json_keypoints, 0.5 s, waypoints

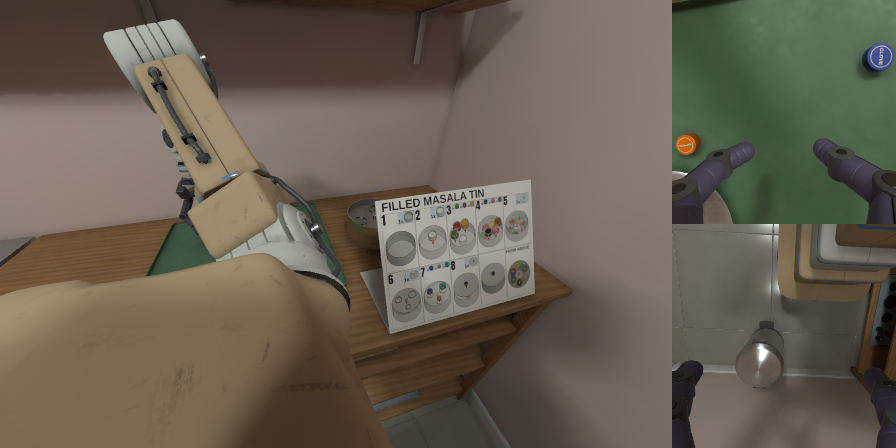R 273 -212 125, 0 0 -100, 0 100 0, 126, tips 0 -74 146, 0 74 147. L -159 660 130, -1 -20 -98, -100 10 -1, 47, tips 0 32 146, 0 -32 146. Base. Head 75 35. Camera 43 87 500, 22 78 -58, 96 -27 0
{"right": {"points": [273.3, -212.0, 245.4, 272.9, -284.9, 125.4, 273.1, -138.8, 125.5], "thumb": [0.0, -74.4, 146.1], "index": [0.0, 73.6, 146.7]}, "left": {"points": [-157.9, 684.3, 247.5, -192.5, 663.5, 129.7, -126.0, 657.0, 130.2], "thumb": [0.0, 31.8, 146.1], "index": [0.0, -31.6, 146.5]}, "base": [0.0, 0.0, 0.000], "head": [1.301, 0.618]}

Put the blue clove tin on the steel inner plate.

{"right": {"points": [273.1, -212.0, 245.5, 272.8, -284.9, 125.4, 272.9, -138.8, 125.5]}, "left": {"points": [-298.4, 618.5, 223.5, -330.8, 585.2, 107.9, -264.0, 586.7, 108.1], "thumb": [0.0, 32.0, 146.2], "index": [0.0, -31.6, 147.1]}, "head": [1.299, 0.619]}
